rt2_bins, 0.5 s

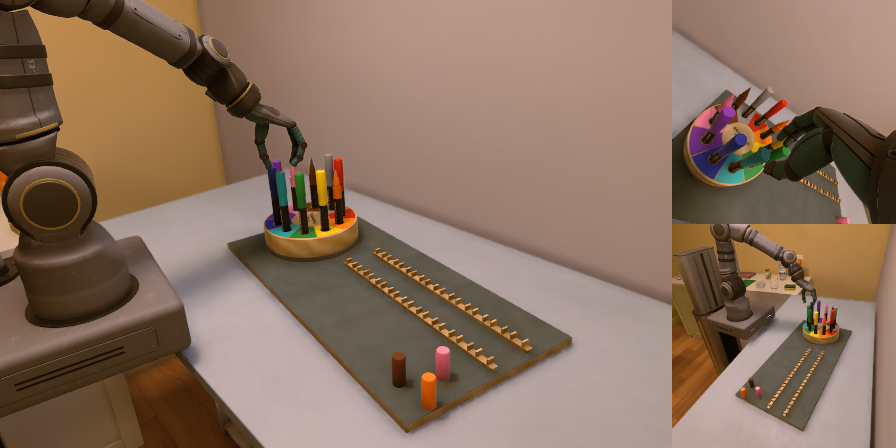R 432 110 202, 0 0 -100, 97 -23 0, 33, tips 12 16 105, 18 61 106, 3 62 106. Base. Camera 63 -745 474, 44 80 -40, 86 -51 -7

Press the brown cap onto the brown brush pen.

0 118 47 149 128 127 59 151 128 128 128 128 128 128 128 128 128 128 128 128
